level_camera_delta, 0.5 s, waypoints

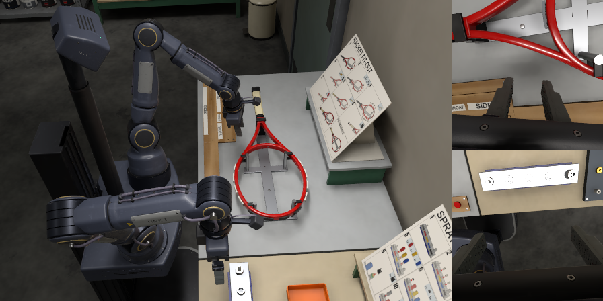R -43 885 513, 0 100 0, 5 0 -100, 110. L 22 1104 1185, 17 98 11, -17 14 -98, 36. Base. Camera 1231, -2 72 70, 100 3 0

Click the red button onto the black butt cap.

R500500500500500500500 L468511369523584504500 B500500500
